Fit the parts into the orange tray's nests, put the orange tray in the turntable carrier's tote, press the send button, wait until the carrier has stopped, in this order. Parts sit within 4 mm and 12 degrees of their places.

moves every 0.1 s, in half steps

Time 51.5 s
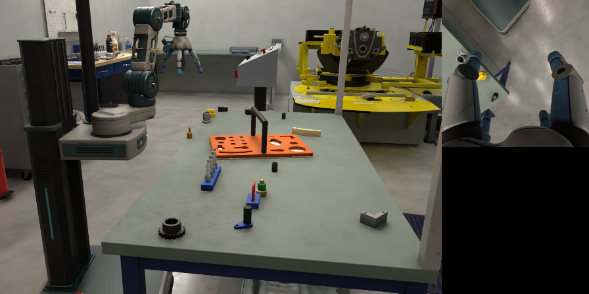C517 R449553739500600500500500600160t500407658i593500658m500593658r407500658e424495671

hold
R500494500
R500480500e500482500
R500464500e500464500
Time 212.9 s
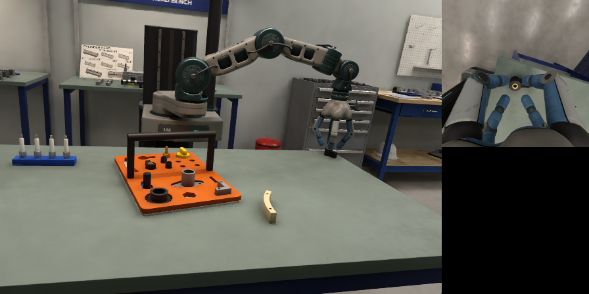C517 R606576542499600500475500403043t500469657i531500657m500531658r470500657e536496534

R500532500
R500516500
hold
R500500500
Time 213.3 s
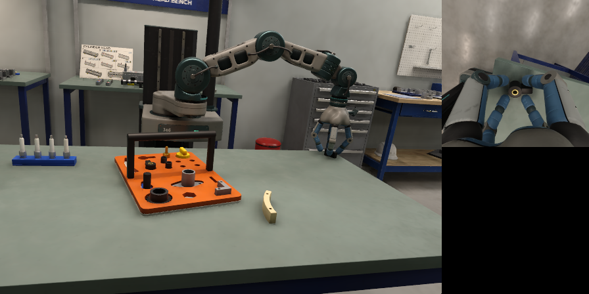C517 R606582542500600500474500403043t500469657i531500657m500531658r470500657e536497534

R500500500
hold
hold
Rt500505500i495500500m500495500r505500500
hold
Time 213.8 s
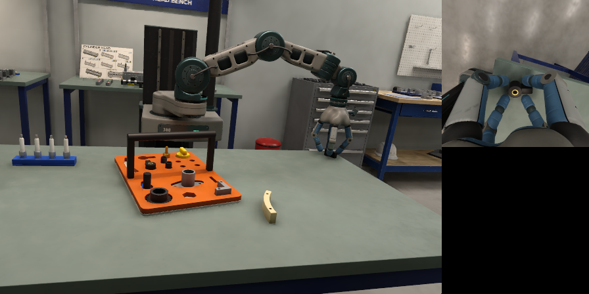C517 R606582542500600500474500403041t500470657i530500657m500530658r470500657e536497534

Rt500505500i495500500m500495500r505500500
Rt500505500i495500500m500495500r505500500
Rt500505500i495500500m500495500r505500500
Rt500505500i495500500m500495500r505500500
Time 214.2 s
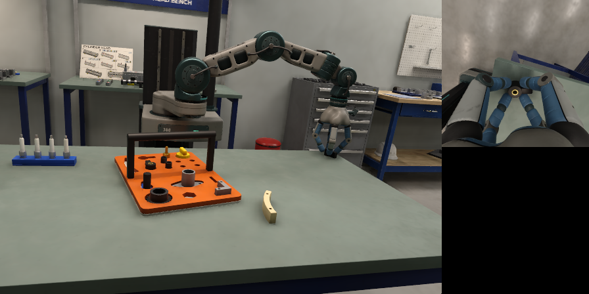C517 R606582542500600500474500403028t500477657i524500657m500524658r476500658e536497534

Rt500505500i495500500m500495500r505500500
Rt500501500i495500500m500497500r501500500
Rt500503498i495500497m500494497r505500497
Rt500509495i487500493m500486493r514500493
Rt500513493i481500489m500480489r521500489
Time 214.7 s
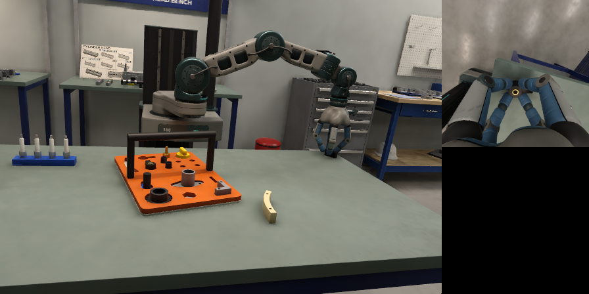C517 R606582542500600500474500403023t500479657i521500657m500521658r479500657e536497534

Rt500510495i485500492m500484492r516500492
Ri486500493
hold
hold
R500480500
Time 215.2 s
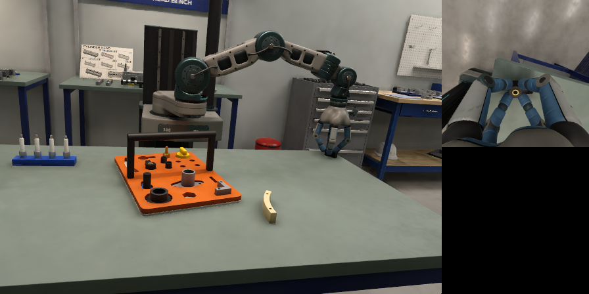C517 R606582542500600500474500403022t500480657i520500657m500521657r480500657e536497534

R500458500
R496436498e489480497
R488428496500498500500t500510496i485500493m500484492r517500492
R463444485501490502500t500511495i482500491m500481490r519500490
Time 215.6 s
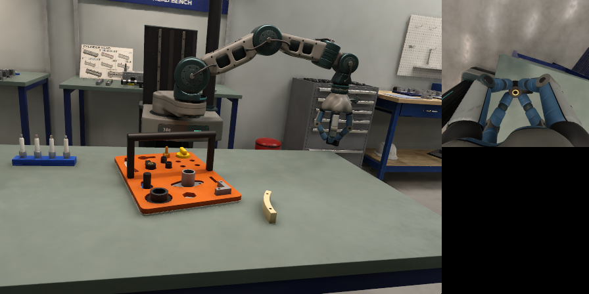C517 R604569541501600500475500403022t500480657i520500657m500521657r480500657e534493534

R436468475501482502500t500513494i480500490m500479489r521500489
R412486462500476500500t500514493i479500489m500478488r522500488
R397492457500472500500
R390494456501470502500
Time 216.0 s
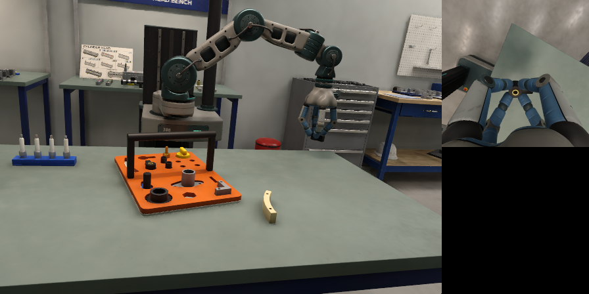C517 R588566534501600500490500400021t500480657i520500657m500520657r480500657e518484528

R390494456501468502500
R392496455501468502500
R392496455499470503500e404468480
R392494455499470503500
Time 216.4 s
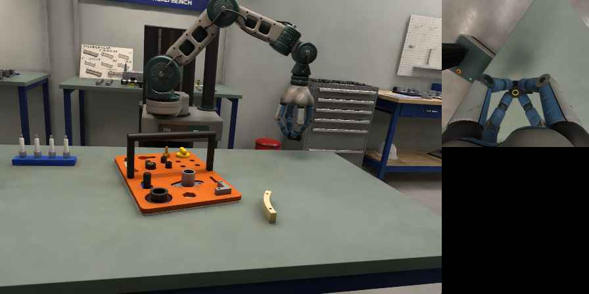C517 R563565524500600500516500401021t500480656i520500657m500520657r480500657e497475523

R389494455501470502500
R389494455501470502500
R391496454501470502500
R392494455498470501500
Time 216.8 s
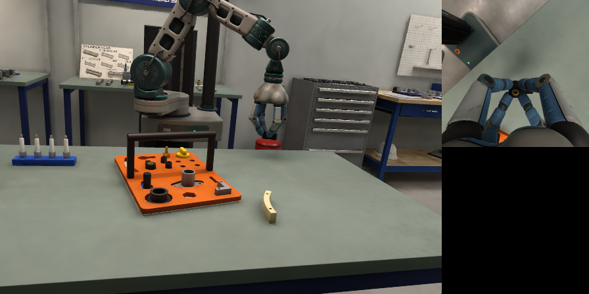C517 R539564515501600500537500407021t500480656i520500657m500520657r480500657e477468520

R392494455499470503500
R392494455501470502500
R392496455501470502500
R392496455499470503500
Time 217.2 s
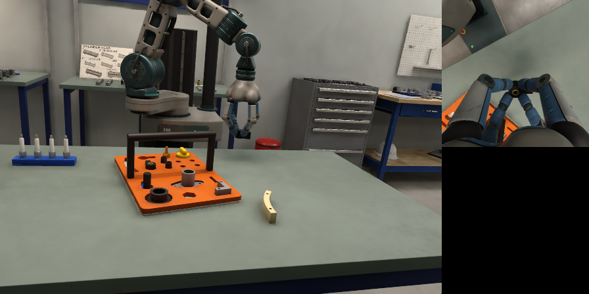C517 R516563506501600500557500418021t500480656i520500657m500520657r480500657e458463521

R392496455499470503500
R391494454500470500500
R391494454500470500500
R392494455499470503500
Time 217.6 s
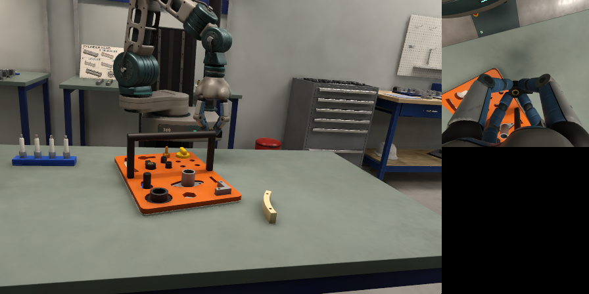C517 R494562497501600500573499432021t500480656i520500657m500520657r480500657e440460525

R392496455499468503500
R392496455499468503500
R392496455499470503500
R392496455501470502500
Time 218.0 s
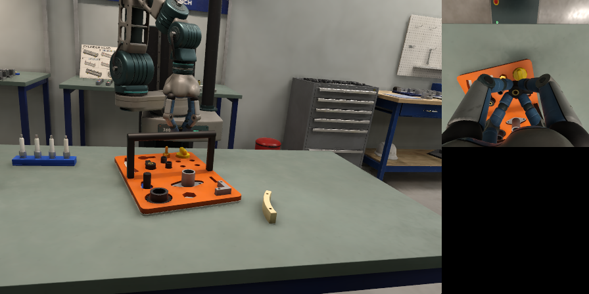C517 R471562487500600500587500450021t500480656i520500657m500520657r480500657e428459531

R393496454500470500500
R401502459498472501500
R416512464498476501500
R443538476499484503500
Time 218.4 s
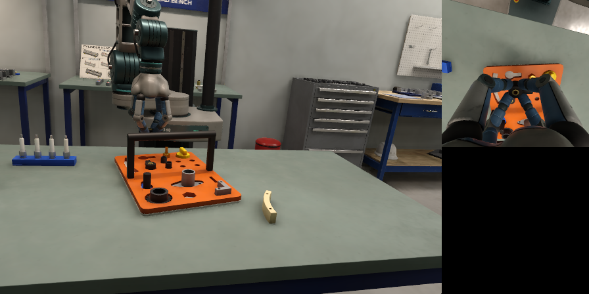C517 R451563480501600500594499467021t500480656i520500657m500520657r480500657e423459534

R470558485499492503500
R490556494498496501500
R499542498
R501522502
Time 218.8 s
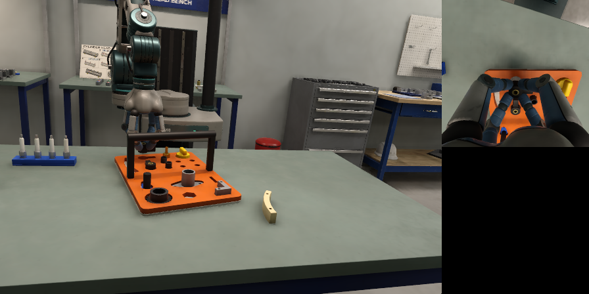C517 R449574478500600500595500470021t500480656i520500657m500520657r480500657e426460528

hold
hold
hold
hold
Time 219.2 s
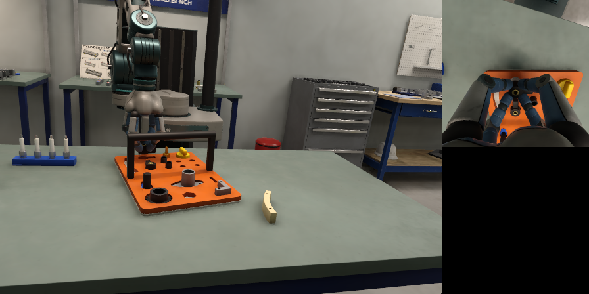C517 R449574479500600500595500470021t500480656i520500657m500520657r480500657e426460527

R502512499
R502522499
R502520499t500513494m499478488
R500510500
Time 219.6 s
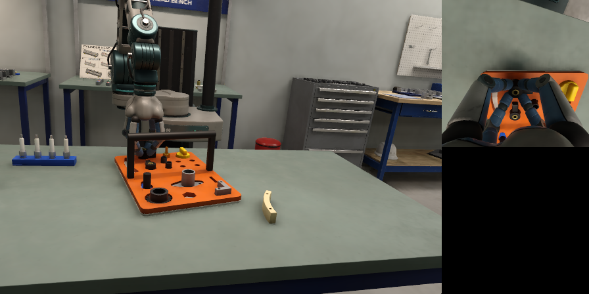C517 R449577478500600500595500470021t500480656i520500657m500520657r480500657e428461525

R498506501e496506500
R498506501
R498510501
R502512499
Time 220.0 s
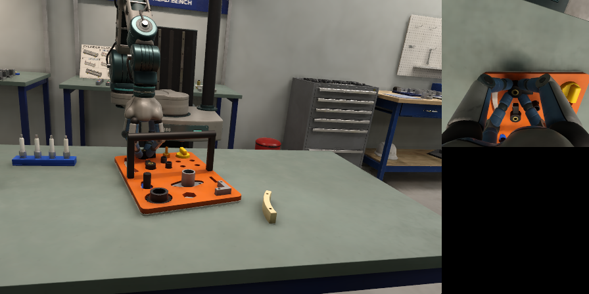C517 R449579478500600500595500470021t500480657i520500656m500520656r480500657e427462524

R503510501i480499489m499479489r522499488
Ri480499489m499480489r522499488
Ri480499490m499480489r522499488
R503506501i481499490m499480489r522499488
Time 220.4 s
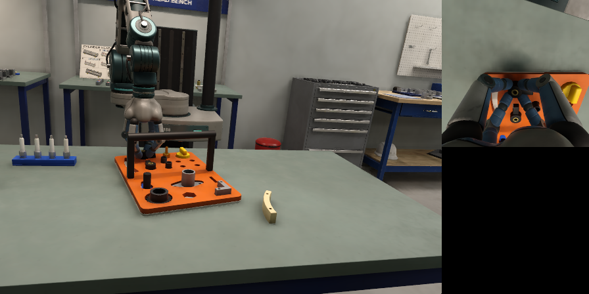C517 R449579478501600500595499469021t500480657i520500656m500520656r480500657e427462524

Ri481499490m499480490r522499488
Ri481499490m499480490r522499488
Ri481499490m498480490r522499488
R503502501499498503500i481499490m498480490r522499488
R503498501498496504500i481499490m498480490r522499488
R503496501499494505500i481499490m498480490r522499488
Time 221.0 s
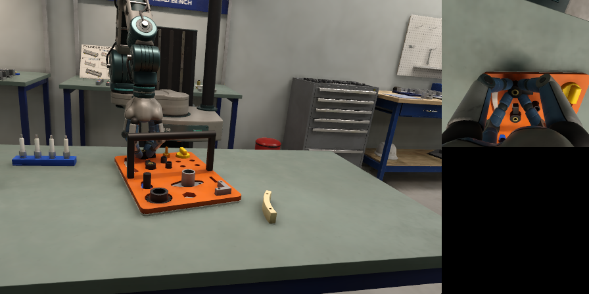C517 R449579478500600499595500470021t500480657i520500656m500520656r480500657e427462525

R503494501499494505500i480499490m498480490r522499488
R501494502499496505500i480498490m498479489r522498488
Ri480498490m498479489r522498488
Ri480498490m498479489r522498488
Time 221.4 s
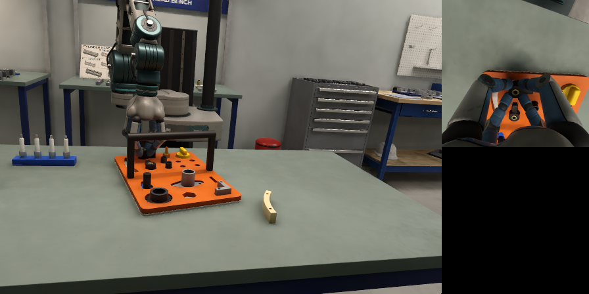C517 R449578479497600498596502473021t500480657i520500657m500520657r480500657e428462525

Ri480498490m498479489r522498488
Ri480498489m498479489r522498488
Ri480498489m498479489r522498488
Ri480498489m498479489r522498488
Ri480498489m498479489r522498488
Ri480498489m498479489r522498488
R500502500i480498489m498479489r522498488
R500504500i480498489m498479489r522498488
R500504500i480498489m498479489r522498487
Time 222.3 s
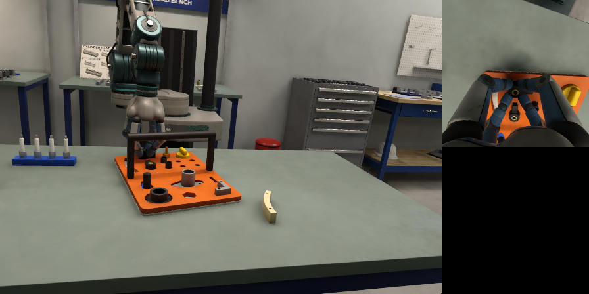C517 R449578478497600498596503473021t500480657i520500657m500520657r480500657e428462525

R500504500i480498489m498479489r522498487
R500504500i480498489m498479489r522498487
R500506500i480498489m498479489r522498488
R500506500i480498489m498479489r522498488
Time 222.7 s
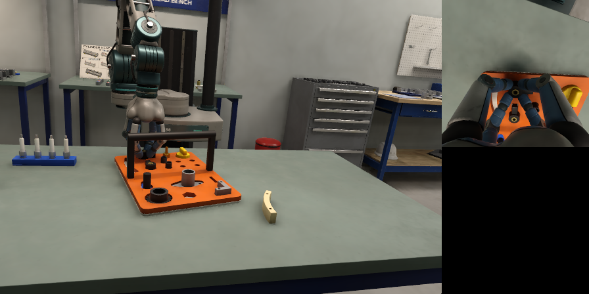C517 R449579478497600498596503473021t500480657i520500657m500520657r480500657e428462524

Ri480498489m498479489r522498488
Ri480498489m498479489r522498488
Ri480498489m498479489r522498488
Ri480498489m498479489r522498488
Ri480498489m498479489r522498488
Ri480498489m498479489r522498488
Ri480498489m498479489r522498488
R500502500t500507497i490499495m499489495r512499495
Rt500501500i499500500m500501500r499500500
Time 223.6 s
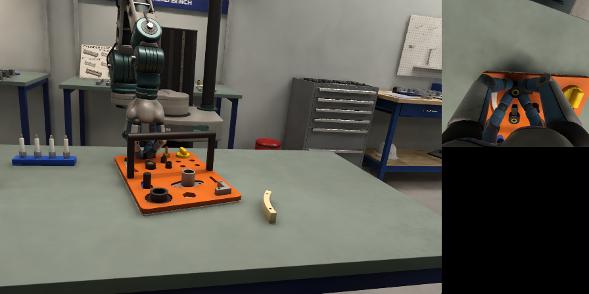C517 R449580478497600498596503473022t500480657i520500657m500521657r480500657e429462524

Rt500498500i502500500m500502500r498500500
Rt500496500i504500500m500504500r496500500
Rt500491500i509500500m500509500r492500500
Rt500490500i510500500m500510500r491500500
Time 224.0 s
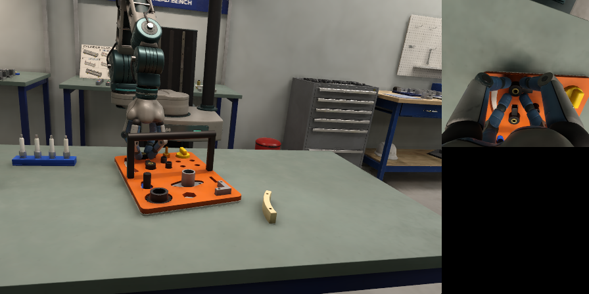C517 R449580478497600498596503473030t500476657i524500657m500525657r476500657e429462524

Rt500493500i507500500m500506500r493500500
Rr497500500
hold
hold
R500482500
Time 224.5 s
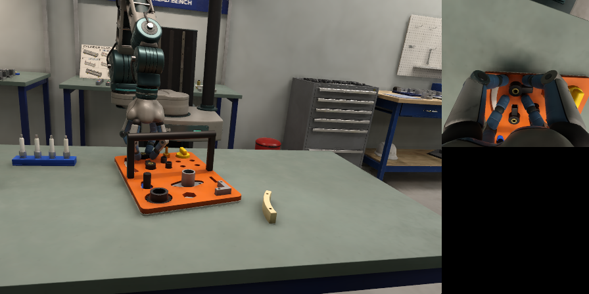C517 R449580478497600498596503473043t500469657i531500657m500531657r469500657e429462524

R500462500
R500444500
R501438502
R502444499
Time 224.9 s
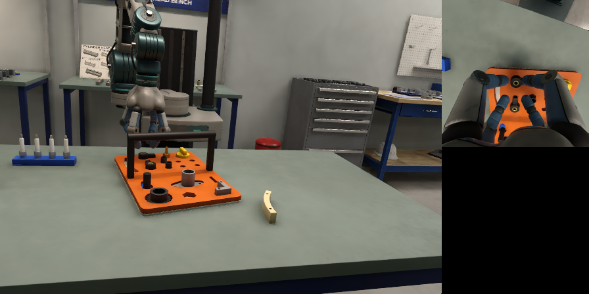C517 R449569479497600498596502473043t500469657i531500657m500531657r469500657e425460531

R506448494
R520434483500504500500
R537414473500508500500
R560414457499512498500
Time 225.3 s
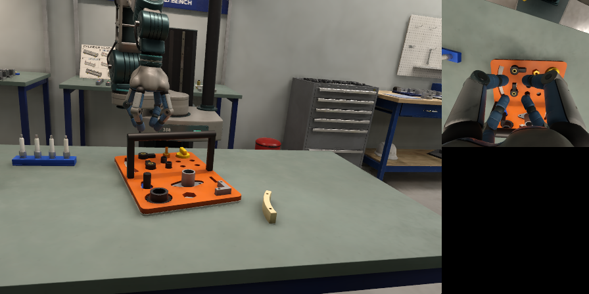C517 R453555476497600498596502471043t500469657i531500657m500531657r469500657e423459534

R579428441498514497500
R595458429498518497500
R605484423495520496500
R609500421492520495500
